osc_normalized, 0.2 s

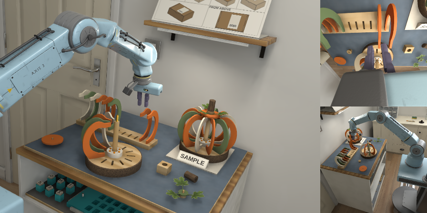R 742 -93 198, 16 3 -99, 18 -98 0, 16. Base. Camera -264 -664 610, 85 41 -34, 47 -87 12

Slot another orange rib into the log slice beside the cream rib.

[0.084, -0.028, -0.016, 0.001, -0.004, -0.190, 0.56, 0.000, 0.000, 0.000]
